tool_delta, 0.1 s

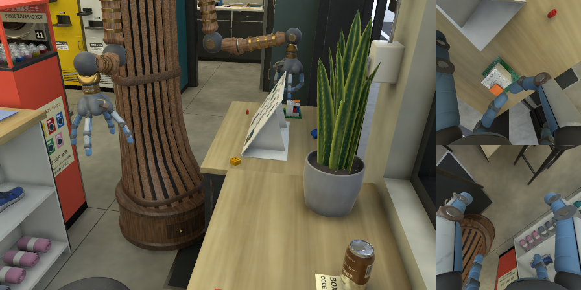R -431 589 1209, 7 99 -9, -99 8 10, 195, tips 0 -110 179, 109 0 179, 0 109 179, -109 0 179. L 371 603 1830, 0 100 -1, -99 0 15, 12, tips 0 16 163, 146 0 158, 0 -16 163, -143 0 160. Base. Camera 1487, 0 45 89, 100 0 0

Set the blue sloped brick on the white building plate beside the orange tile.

R500500500 L500500500500500500517t500510503i504500496m500489507r502500502 B500500500
